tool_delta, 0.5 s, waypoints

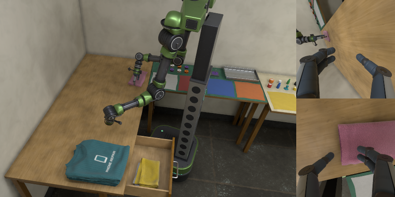R -53 1304 1761, -7 99 8, 26 -6 96, 57, tips 0 -38 145, 12 36 146, -12 36 146. L -186 1236 1228, 16 55 82, -40 79 -46, 51, tips 0 35 145, 12 -34 147, -12 -33 146. Base. Camera 2113, 3 65 76, 100 -5 0

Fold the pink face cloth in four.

R500503499500500500501t500500500i500500500m500500500 L500499501500500500501t500500500i500500500m500500500
